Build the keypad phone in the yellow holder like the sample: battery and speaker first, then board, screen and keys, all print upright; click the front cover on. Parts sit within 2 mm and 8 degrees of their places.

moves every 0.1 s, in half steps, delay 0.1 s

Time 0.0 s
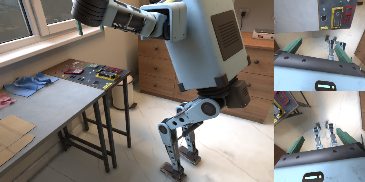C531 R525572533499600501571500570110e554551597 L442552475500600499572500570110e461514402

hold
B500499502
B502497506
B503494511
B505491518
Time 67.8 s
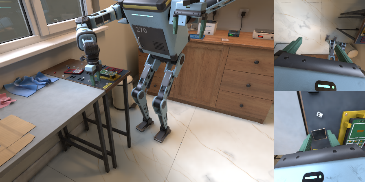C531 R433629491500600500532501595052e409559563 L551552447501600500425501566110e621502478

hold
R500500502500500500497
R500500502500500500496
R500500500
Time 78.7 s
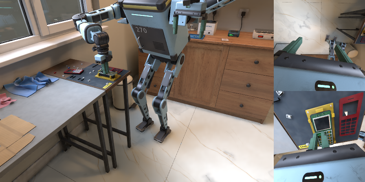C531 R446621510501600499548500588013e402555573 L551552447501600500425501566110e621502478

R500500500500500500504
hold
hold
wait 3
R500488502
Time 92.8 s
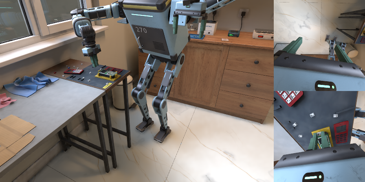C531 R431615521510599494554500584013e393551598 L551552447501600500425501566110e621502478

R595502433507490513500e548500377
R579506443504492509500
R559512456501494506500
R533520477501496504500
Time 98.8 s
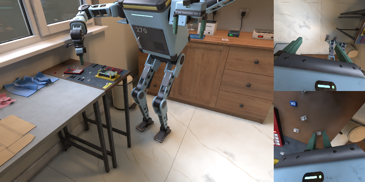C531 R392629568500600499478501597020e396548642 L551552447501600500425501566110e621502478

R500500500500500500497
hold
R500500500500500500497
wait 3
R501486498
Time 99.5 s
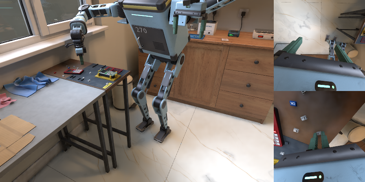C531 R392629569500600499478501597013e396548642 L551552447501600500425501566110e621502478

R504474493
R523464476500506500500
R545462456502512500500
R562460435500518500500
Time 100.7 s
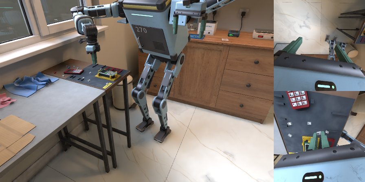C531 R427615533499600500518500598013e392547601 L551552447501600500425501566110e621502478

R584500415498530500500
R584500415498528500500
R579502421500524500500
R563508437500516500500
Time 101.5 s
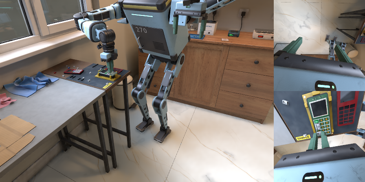C531 R455617505499600500547500588013e407553564 L551552447501600500425501566110e621502478

R498510500500500500500
hold
hold
hold
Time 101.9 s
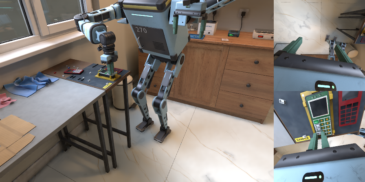C531 R455620505500600500548500588013e407554565 L551552447501600500425501566110e621502478

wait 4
R500502500
R500504500
R500508500e501496498
R500508500
hold
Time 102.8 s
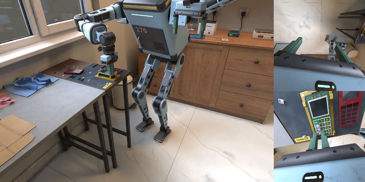C531 R455621505500600500548500588013e407554564 L551552447501600500425501566110e621502478

hold
hold
R500500500500500500504
hold
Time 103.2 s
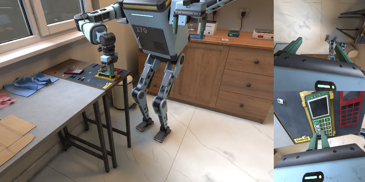C531 R455621505500600500548500588016e407554564 L551552447501600500425501566110e621502478

hold
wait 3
R500486500
R492472500
R462472505
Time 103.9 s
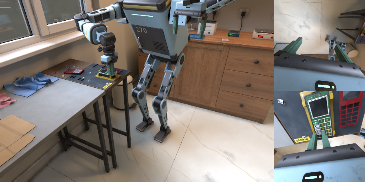C531 R455620505500600500548500588017e407554564 L551552447501600500425501566110e621502478

R429480514500498500500
R400490519500496500500
R384496523500496500500
R378500524500496500500
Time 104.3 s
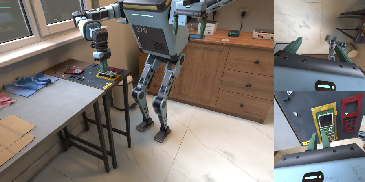C531 R442616507500600499546501589017e402550573 L551552447501600500425500566110e621502478

R378500522500496500500
R378502522500494500500
R378504522500494500500
R378510522500494500500e487494540
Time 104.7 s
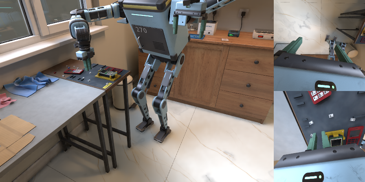C531 R416616512500600499543501590017e396550586 L551552447501600500425500566110e621502478

R380516522
R382524521500496502500
R388530522500496502500
R404526520500496502500
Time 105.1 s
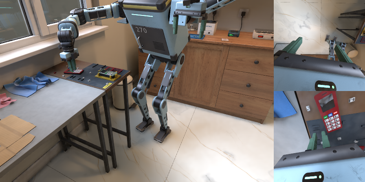C531 R390619516500600499540500592017e394550593 L551552447501600500425500566110e621502478

R427522514
R454520507
R476518504500498500500
R492512502
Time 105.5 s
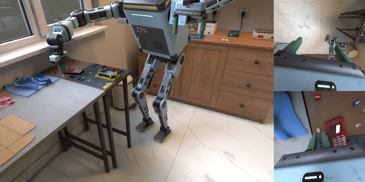C531 R373624520500600499538500592017e394553592 L551552447501600500425501566110e621502478

R498508500
hold
R500502500
hold
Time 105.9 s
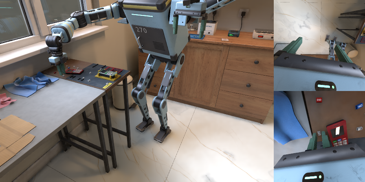C531 R372626520500600500538500593017e394554592 L551552447501600500425501566110e621502478

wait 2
R501506498
R503510497
R502514500
R500512500
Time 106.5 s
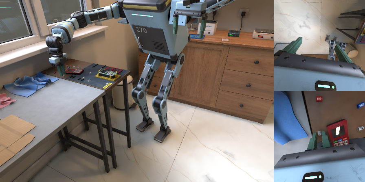C531 R373627519500600500538500593017e395554591 L551552447501600500425501566110e621502478

R500508500
hold
hold
R500500500500500500497
R500500500500500500496
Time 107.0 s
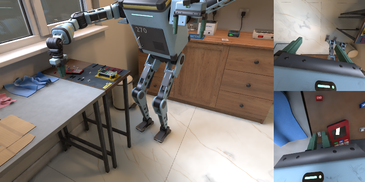C531 R373629519500600500538500593017e395555591 L551552447501600500425501566110e621502478

hold
R500500500500500500497
hold
R500500500500500500497
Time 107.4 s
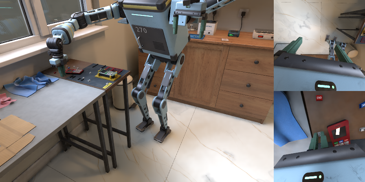C531 R373629519500600500538500593010e395555591 L551552447501600500425501566110e621502478

hold
hold
hold
hold
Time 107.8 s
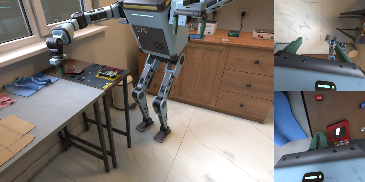C531 R373629519500600499538500593008e395555591 L551552447501600500425501566110e621502478

R504486499500502500500
R512470497500506500500
R539460492500518500500
R569458487500534500500
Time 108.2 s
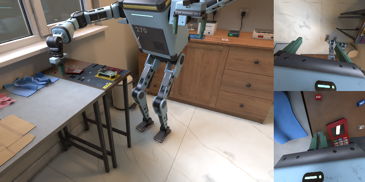C531 R374626519500600499539500592008e394554592 L551552447501600500425501566110e621502478

R596458480500550500500
R612460478500562500500e500476492
R620470476500570500500
R620482476500574498500
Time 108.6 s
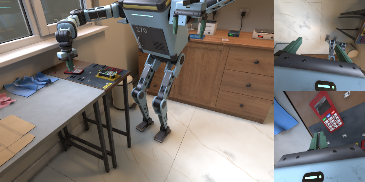C531 R393617516500600499568501573008e394549592 L551552447501600500425501566110e621502478

R620492478500576498500
R620498478502578500500
R622500478502578500500
R624500475500578498500e526508440
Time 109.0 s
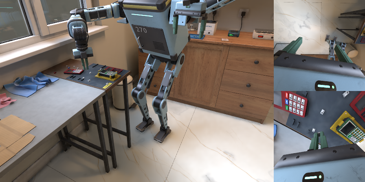C531 R418614511500600500596500527008e396549585 L551552447501600500425501566110e621502478

R624500475498576499500e531506435
R624500477500570500500
R609506481500556500500
R584512483500540498500
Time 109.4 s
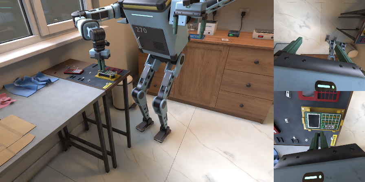C531 R445615506500600499596500473008e403551571 L551552447501600500425501566110e621502478

R551518491500526498500
R522520497500514500500
R504518499
R500514500
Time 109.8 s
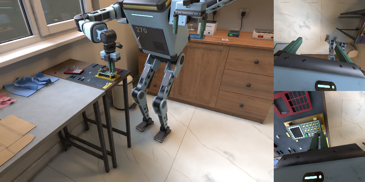C531 R457618504500600499588500453008e408555564 L551552447501600500425501566110e621502478

hold
hold
hold
hold
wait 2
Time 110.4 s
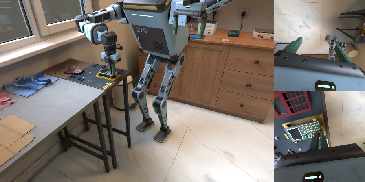C531 R457620504500600499588500453008e408556563 L551552447501600500425501566110e621502478

hold
R498502499
R496504499
R498504499500500502500
hold
R500502500
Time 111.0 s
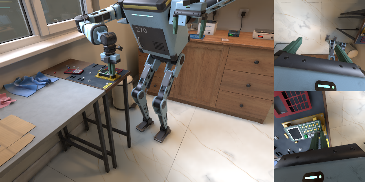C531 R457620504499600499588500453008e408556563 L551552447501600500425501566110e621502478

R500502500
hold
hold
R500500500500500500505
hold
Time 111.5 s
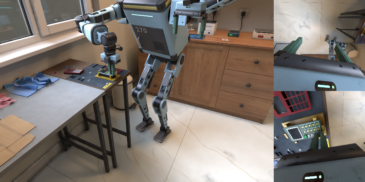C531 R457621504499600499588501453008e409556563 L551552447501600500425501566110e621502478

hold
hold
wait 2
R499486502
R489472507500498500500
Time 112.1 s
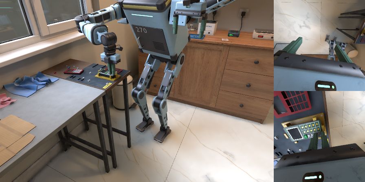C531 R457620504499600500588501453013e409556563 L551552447501600500425501566110e621502478

R461474524502492501500
R429486545506484500504
R405494559509476502500
R393496566511472501500e456476579
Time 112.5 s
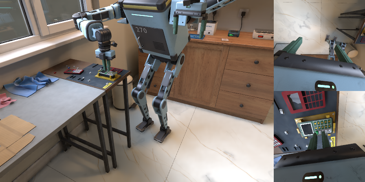C531 R446616510498600502592502460017e404553570 L551552447501600500425500566110e621502478

R387500569513468503500
R387500569513466503500
R388500571515464502500
R388500571515464500500
